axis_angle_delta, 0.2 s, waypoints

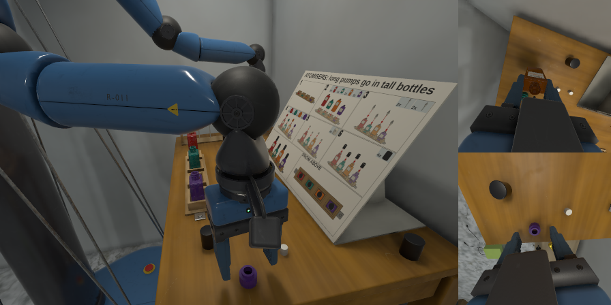R 395 -339 46, 0 0 -100, 99 12 0, 61. L 633 305 98, 16 2 -99, 14 -99 0, 43. Base. Camera 341 -562 315, 14 91 -40, 98 -18 -5

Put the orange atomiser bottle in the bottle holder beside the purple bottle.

right position: -0.1 0.0 0.0
left position: -1.1 -1.6 2.2; rotation: 0.00 0.01 -1.00 6.9; gripper: 3.3
base: 0.0 0.0 0.0
